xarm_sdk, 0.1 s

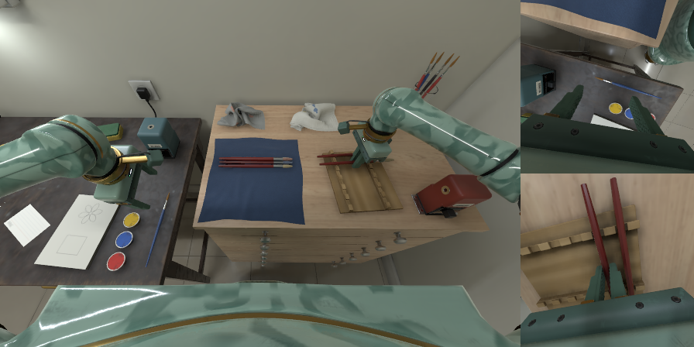R 491 -296 848, -1 0 -100, 100 8 -1, 10. L 365 279 913, 18 0 -98, -98 0 -18, 79. Base. Head 0 58. Camera 143 0 1338, 53 0 -85, 0 -100 0
right.set_servo_cartesian([491.4, -295.9, 847.6, -179.6, -0.3, 94.4])
right.set_gripper_position(78)
left.set_servo_cartesian([364.9, 279.1, 912.9, -169.5, 0.0, -90.1])
left.set_gripper_position(610)
base.move(0.0, 0.0, 0.0)
head.move(0.0, 58.0)

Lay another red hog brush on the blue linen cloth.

right.set_servo_cartesian([491.7, -294.9, 863.1, -179.7, -0.2, 94.4])
right.set_gripper_position(58)
left.set_servo_cartesian([364.9, 279.4, 912.9, -169.5, 0.0, -90.1])
base.move(0.0, -0.2, 0.0)
